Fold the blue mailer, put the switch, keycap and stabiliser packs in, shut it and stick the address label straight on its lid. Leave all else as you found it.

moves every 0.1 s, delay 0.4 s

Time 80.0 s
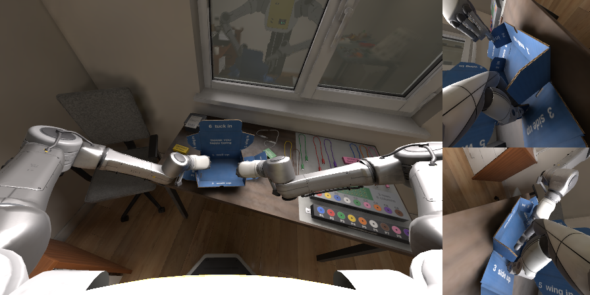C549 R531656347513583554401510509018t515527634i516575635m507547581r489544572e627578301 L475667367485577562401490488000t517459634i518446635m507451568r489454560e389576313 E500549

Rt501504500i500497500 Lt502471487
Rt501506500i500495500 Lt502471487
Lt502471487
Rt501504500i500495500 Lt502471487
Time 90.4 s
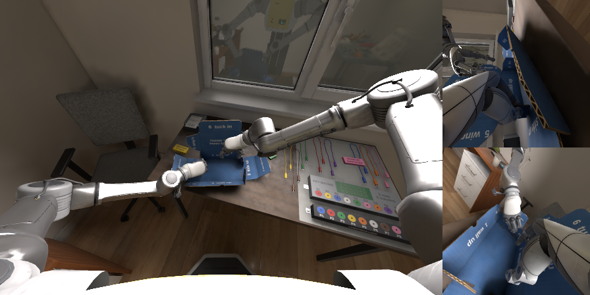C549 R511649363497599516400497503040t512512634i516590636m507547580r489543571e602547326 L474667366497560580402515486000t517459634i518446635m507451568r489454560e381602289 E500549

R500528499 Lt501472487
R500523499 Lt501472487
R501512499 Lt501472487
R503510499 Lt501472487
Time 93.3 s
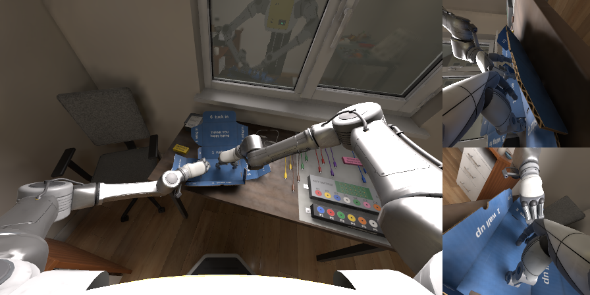C549 R508672364499599515400499503042t512510633i516588635m507547572r489545564e595567327 L474668367497560580402515486029t513481634i516418636m507453580r489457571e381603290 E500549

Rt500508500i501494500m500500499r500500499 L499474484499493492500
Rt500509500i501493500m500500497r500501498 L498482482499491490500
Rt500508500i501494500r500501497 L497492479499489488500e496515480
Rt500508500m500500497 L496497478499487487500
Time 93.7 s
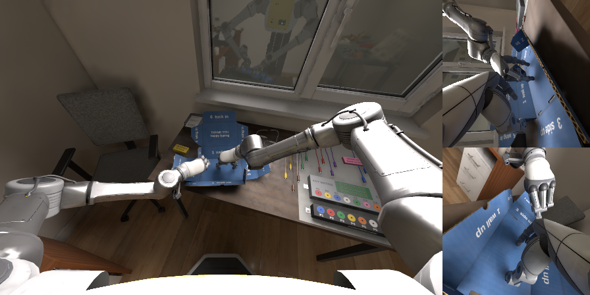C549 R508672364499599515400499503041t512510634i516588635m507547574r489544565e595567328 L474656362497562579405521479029t513481634i516418636m507453580r489457571e378598290 E500549

Rt500507500i501495500m500501498 L495500477499487487500
Rt500507500m500501499 L495500477499487486500
Rt500506500i501496500m500500501 L495501477499487486500
Rt500506500r500500501 L495501477499487486500
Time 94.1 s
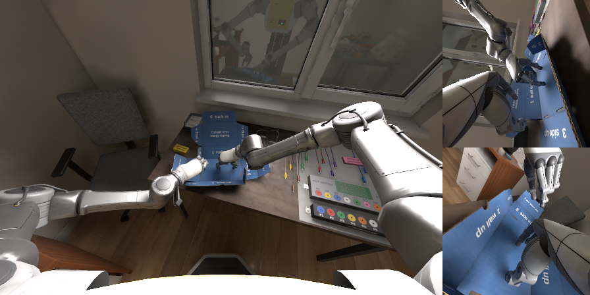C549 R508671364499599515400499503041t512510634i516588635m507547571r489545563e595567328 L473650354496564577413535466029t513481634i516418636m507453580r489457571e374599284 E500549

Rt500506500 L495500477499487487500e504519473
Rt500506500m500500501 L495500477499487487500e505517474
Rt500505500 L495500477499487486500e506517473
Rt500505500i500497500m500500501r500500501 L495501477499487486500
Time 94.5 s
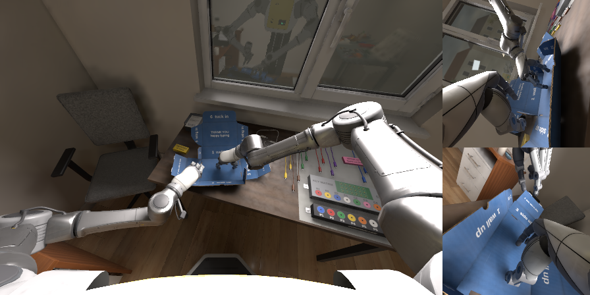C549 R508671364499599515400499503042t512510634i516588635m507548570r489545562e595567328 L471650344495566575429550450029t513481634i516418636m507453580r489457571e374609272 E500549

Rt500505500 L495500477498487487500
Rt500505500m500500501 L495500478498487487500
Rr500500501 L495500478499487487500
Rt500504500m500500501 L495500477499487487500
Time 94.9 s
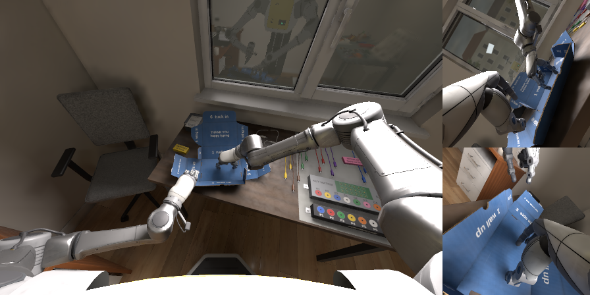C549 R508671364499599515400499503042t512510634i516588635m507548572r489545563e595567328 L468650334495569572452561438029t513481634i516418636m507453580r489457571e375616260 E500549

Ri501498500m500500501 L495500477498487487500e510512473
Rm500500502r500499501 L495502478498487487500e510510475
L496511484499490490500
L498522492500493493500
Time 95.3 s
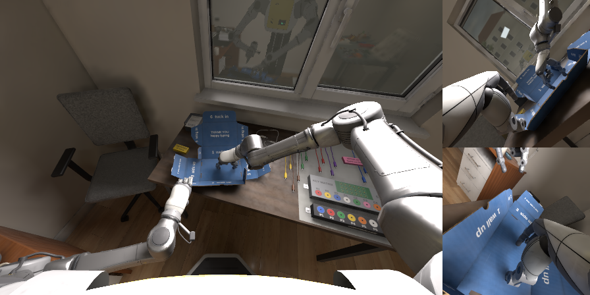C549 R508671364499599515400499503042t512510634i516588635m507548572r489545564e595567328 L466650326495572570474566430029t513481634i516418636m507453580r489457571e379623247 E500549

Rr500500501 L499533500
L500539506500499499500e507505503
L500536511e506505509
L500528515499500500500e506504511
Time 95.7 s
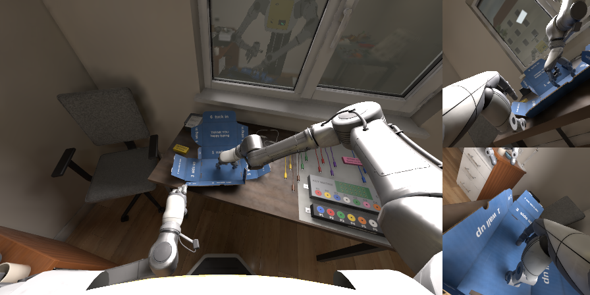C549 R508672365499599515400499503042t512510633i516588635m507548574r489544566e594567328 L464653317497574567500567426029t513481634i516418636m507453580r489457571e382627236 E500549

L500522517e506504512
L500518517
L500511511
hold
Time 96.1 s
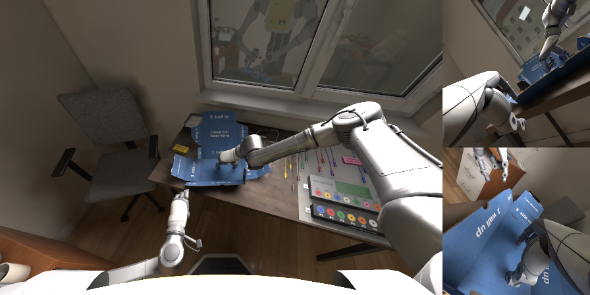C549 R508672365499599515400499503042t512510633i516588635m507548575r489544566e594567328 L463668320497574568503568426029t513481634i516418636m507453580r489457571e386629236 E500549

hold
hold
L499496505
L499492510
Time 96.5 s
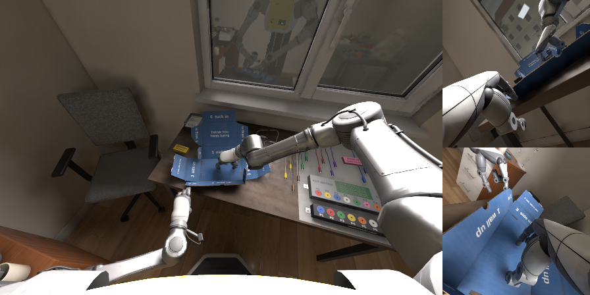C549 R508672364499599515400499503042t512510633i516588635m507548575r489544566e595567328 L463674325497574567503567426029t513481634i516418636m507453580r489457571e388631240 E500549

L499489513
L500489513
L501488514
L503488514
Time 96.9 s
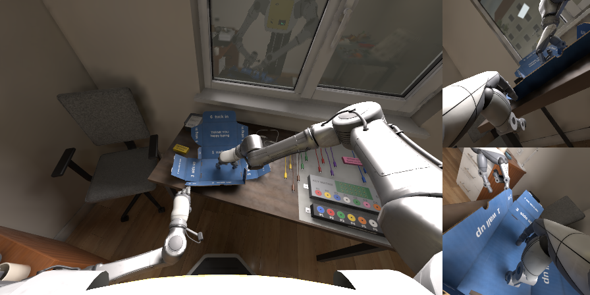C549 R508672365499599515400499503042t512510633i516588635m507548575r489544566e595567328 L463673327497574567503567426029t513481634i516418635m507453580r489457571e388631241 E500549

L506488513i499496500
L509489512e505502512
L511490511i499494500
L513491511
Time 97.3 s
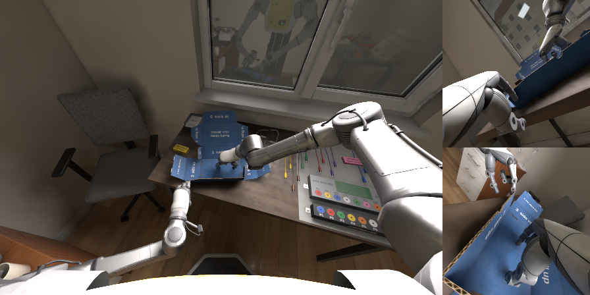C549 R508672365499599515400499503042t512510633i516588635m507548575r489544566e595567328 L463668332497574567503567426028t513481634i517421635m507453580r489457571e387630244 E500549

L515493509i500492501
L516495508
L518496506i500491501
L518497504i499491501
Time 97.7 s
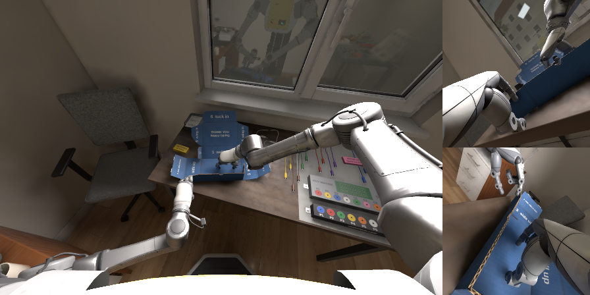C549 R508672365499599515400499503042t512510633i516588635m507548575r489544566e595567328 L467664337497574567503567426027t513481634i516422635m507453580r489457571e390631248 E500549

Rt500503501 L517499502i499490501e513505508
Rt500502501i501498501 L515501501
Rm500499501 L510501501
Rt500503500 Li500490500
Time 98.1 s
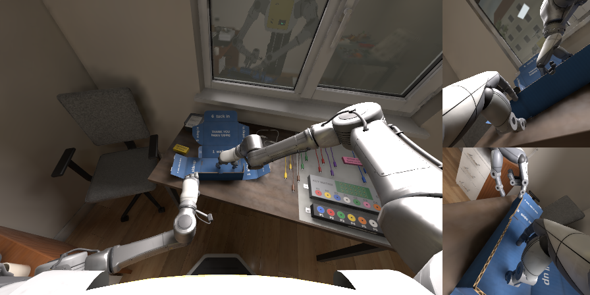C549 R508672365500599516400499504041t512510633i515588635m507548575r489544566e595568328 L473662339497574567503567426028t513481634i516421635m507453580r489457571e395634250 E500549

Rt500504500i501497500
Rt500505500i502496500m500500499r500500499
Rt500504500i502497500m500501498 L502498500t500499501i500497501
Rt500503500i502498500 L502489492t501495501i501504501
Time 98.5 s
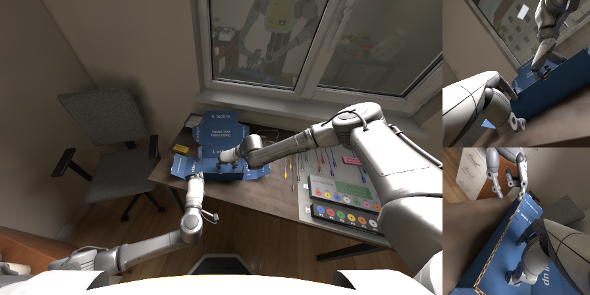C549 R508672365500599516400499503041t512510634i515588635m507547575r489544566e595568328 L477662339497574567503567426028t513481634i516419635m507453580r489457571e400636252 E500549

L500480483499500500500t501492500i500508500
Rt500502501i501499501m500499501r500500501 L497475482498501500500t502490500i500511500
Rm500499502 L493474488495501500500t502489500i500512500e490496498
Rr500500502 L485475506490501500500t500497499i500504499e486491511
Rt500502500i501498500 L478477523485502500500t501487496i502513496m500500498r500499498e482485523
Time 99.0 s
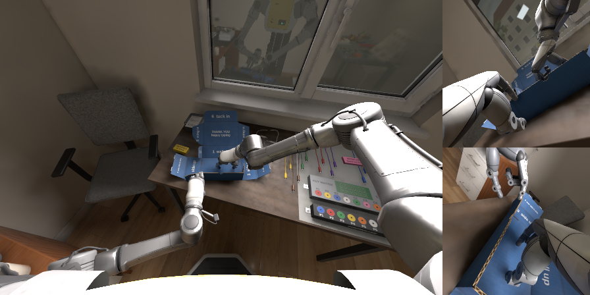C549 R508672365499599516400499503041t512510633i515588635m507548574r489544566e595567328 L478660338497574567503567426027t514479635i516420636m507453580r489457571e400636251 E500549

Rt500505500i502496500r500500499 L476481531483503500500t500499500i500502500m500500501r500499500e479479531
Rt500506500i502495500m500501498 L477485533483505501500t500500501m500500501r500500501
Rt500505500m500500497r500501497 L480495536483506501500i499495502m500500501
Rt500504500i501497500m500500497 L484505538483507502500t500492498i501508497m500500498r500500499
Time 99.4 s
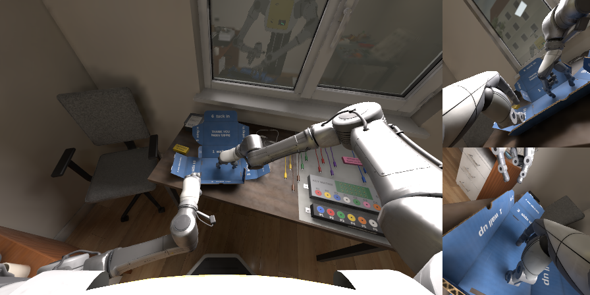C549 R508671365499599516400499503040t512511634i515588636m507547575r489544567e594567328 L475650334498579561502561421009t516468634i517432636m507453580r489457571e395634251 E500549

Rt500504500m500500499r500500499 L487512540484508502500t500499500i499500500m500500499r500500499e485470539
Rt500503500i501498500m500500501r500499501 L488514540484509502500t500497499i500503499
Ri501499500m500500502 L488517537485508501500t500494499i501505499m500500498r500500498
Rt500502500m500500502r500500502 L490520531488507501500t500502501i500497501m500500501r500500501
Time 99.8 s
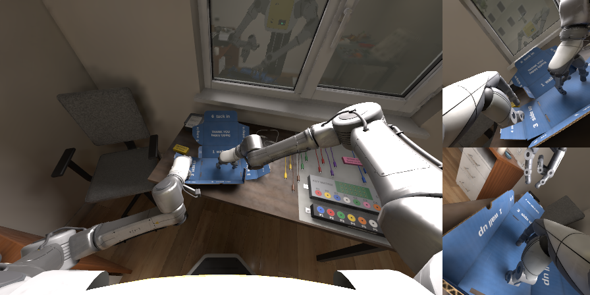C549 R508672365499599516400499503041t512511634i515588635m507547574r489544566e595568327 L466645345501591542497542409006t516466634i517435635m507453581r489456571e386624264 E500549

Ri501500500m500500502r500500502 L494528519493504500500
Rm500500502r500500502 L497534509497502500500
Rt500501501m500500502 L499535502
Ri501500501m500500502r500500502 L500530501500500500500e508511496
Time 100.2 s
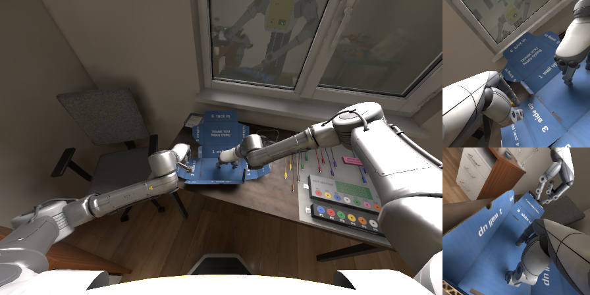C549 R508671364499599516400499503041t512510633i515588635m507547573r489544565e595567327 L460650361502598520485520403001t517462633i517438634m507453579r489456570e381612279 E500549

L501525500e507508497
Rt500502500i501499500 L501519500
Rt500504500i501497500m500500499r500500499 L501511499
Rt500505500i502496500m500500498r500500498
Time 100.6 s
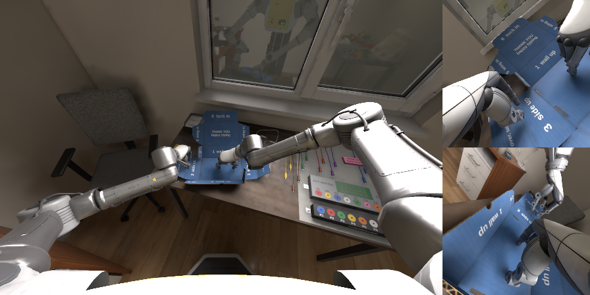C549 R508671364499599516400499503041t512510633i515588635m507547576r489544567e595567327 L458662368502599510479510403004t516464634i517435636m507453580r489456571e383613281 E500549

Rt500505500i502496500m500500497r500500497
Rt500504500i502497500
Rt500503500i502498500
Lt500502501
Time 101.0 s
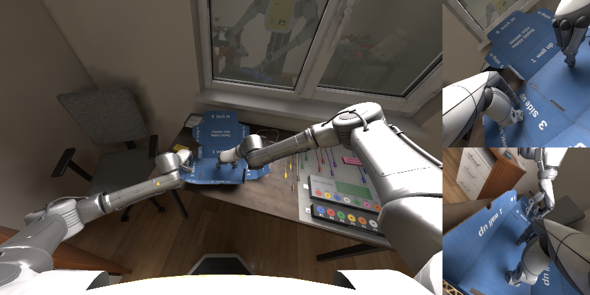C549 R508672365500599516400499503041t512510633i515588635m507547577r489544569e595568328 L458671368502599510479510403004t516464634i517434636m507453580r489456571e385615280 E500549

Rt500502501i501499501m500500501r500500501 L501503499t499504501i499498500
L501491499t499508501i499495500
Rm500500502r500500502 L501477497501499500500t498513500i499492500
Rt500503500i501499500 L502462490505496499500t498513499i500490500
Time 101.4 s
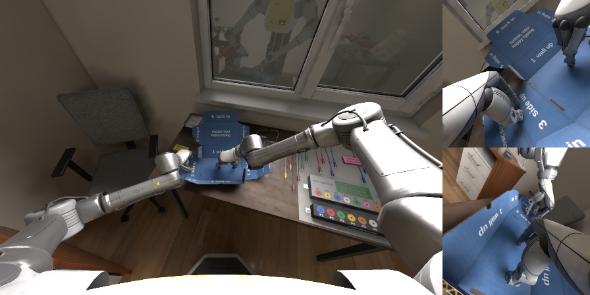C549 R508672365500599516400499503041t512510633i515588635m507547574r489544566e595568328 L458671368502599510479510403004t516464634i517434636m507453580r489456571e385615280 E500549

Rt500505500i501497500m501500500r501500500 L504457479510493499500t499510499i500489500
Rt500506500i501496500m500500498r500500498 L504462470513492499500i500491500e495511475
Rt500505500m500500497 L504471464515493499500e497515468
Rt500504500i502497500 L504485457516494499500e500521456
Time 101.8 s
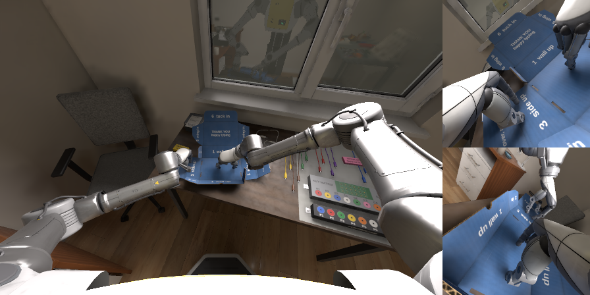C549 R508671364499599516400499503041t512510634i515588635m507547575r489544567e595567327 L458667367502599510480510403013t515471635i516430636m507453580r489456571e384614280 E500549

Rt500503500i502498500 L504497451517495499500e503525445
Rm500500501 L503504448518496499500e504523438
Rt500502501i501499501r500500501 L504506447519496499500e505518436
Rm500500502 L504508449518496499500e506512439
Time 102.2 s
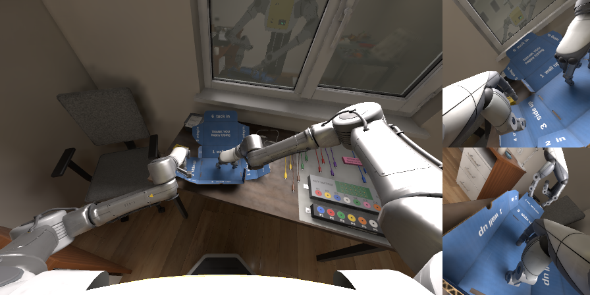C549 R508672364500599516400499503041t512511634i515588635m507547575r489544566e595567327 L459652359503597525489525404028t514480634i517419636m507453580r489456571e382618270 E500549

Rm500500502r500500502 L504512453516497499500e506507447
Rt500503500i501498500 L503523468511498500500e505505464
Rt500505500i501496500m500500499r500500499 L503533484506499500500e506504483
Rt500506500i502495500m500500497r500501497 L502535500
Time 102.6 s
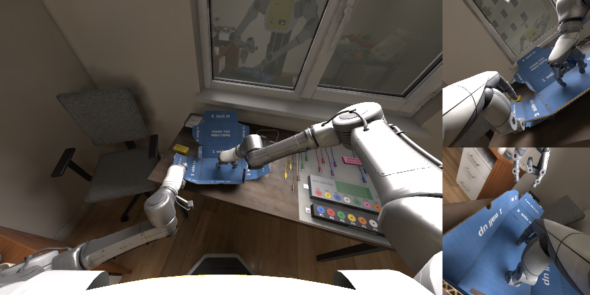C549 R508671365500599516400499503041t512510633i515588635m507547574r489544566e595567327 L460650337501586551497551414029t513481634i516418636m507453580r489456571e383626246 E500549

Rt500506500 L501532509
Rt500505500i502496500 L500527515
Rt500504500i501497500 L500522517
Rt500503500 L500513511500500500500
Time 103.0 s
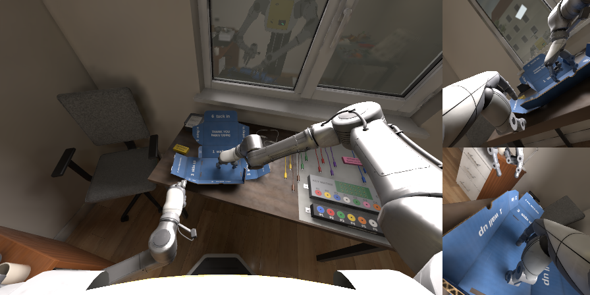C549 R508672365499599516400499503040t512511634i515588635m507547576r489544567e594567328 L461658324499576565500565424029t513481634i516418636m507453580r489456571e386629230 E500549

Ri501498500m500500501r500499501
Rt500503500
Rt500502500i501499500m500500502r500499502
Ri501499501m500500502r500500502 L501499501
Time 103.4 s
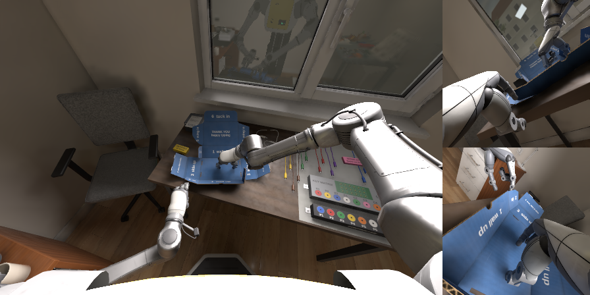C549 R508672365499599516400499503040t512511634i515588635m507547573r489545565e595567328 L461670330499576565500565424029t513481634i516418636m507453580r489456571e389631233 E500549

Ri501500501m500500502r500500502 L501496507501500500500
Rt500501501m500500502 L501492513
Rm500500502r500500501 L502490515501500500500e500500513
Rr500500501 L503489513
